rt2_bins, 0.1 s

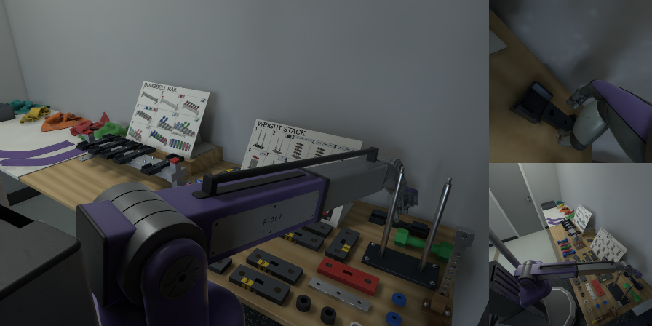R 852 -321 44, -6 -28 -96, 98 -22 0, 50, tips 15 15 122, 24 80 123, 6 80 123, -9 31 79, -18 32 70. Base. Camera -194 -274 630, 81 42 -41, 47 -88 2

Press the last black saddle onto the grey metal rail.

0 128 128 123 128 128 128 116 128 128 128 128 128 128 128 128 128 128 128 128 128 128 128 128 128 128
